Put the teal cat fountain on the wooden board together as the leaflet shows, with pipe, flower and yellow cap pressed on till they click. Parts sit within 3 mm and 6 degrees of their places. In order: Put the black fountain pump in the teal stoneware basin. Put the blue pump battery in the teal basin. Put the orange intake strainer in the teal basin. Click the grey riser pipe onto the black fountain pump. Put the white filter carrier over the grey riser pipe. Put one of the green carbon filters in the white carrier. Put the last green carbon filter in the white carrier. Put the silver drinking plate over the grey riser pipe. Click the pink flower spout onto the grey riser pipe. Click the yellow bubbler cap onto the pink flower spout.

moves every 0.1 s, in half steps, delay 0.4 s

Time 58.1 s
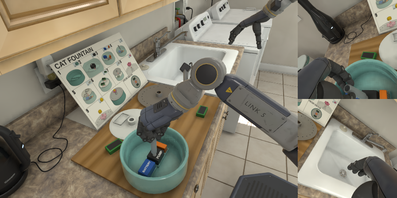C535 R600574450500600500423500564096t515488623i521606624m504606625r487607622l472604602e666523497 L498598343495600501600505502009t516464624i524439625m505441625r490457556l478458551e581581295

L503506500
hold
L504500499
hold
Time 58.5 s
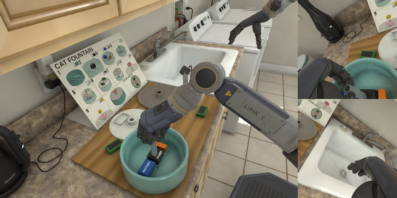C535 R600574450500600500423500564096t515488623i521606624m504606625r487607622l472604602e666523497 L498600343495600501600505502009t516464624i524439625m505441625r490457556l478458551e582582295

hold
hold
hold
Lt500485495
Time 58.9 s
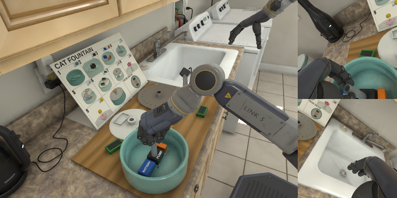C535 R600574450500600500423500564096t515488623i521606624m504606625r487607622l472604602e666523497 L498601343495600501600505502009t516464624i524439625m505441625r490457556l478458551e582583295

L504500502
hold
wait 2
L503502500t501478491i498513495m500510495
L503504500t502475489i498514495m500512494
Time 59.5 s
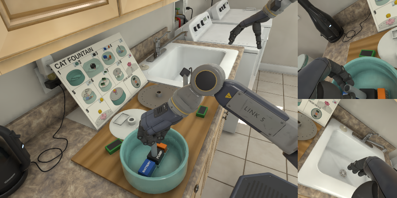C535 R600574450500600500423500564096t515488623i521606624m504606625r487607622l472604602e666523497 L498601343495600501600505502009t515463624i524439625m505441625r490457556l478458551e582583295

L503508500i498514495
L503514500t502475489i497514495e503500498
L503518500
L503520500
L503522500
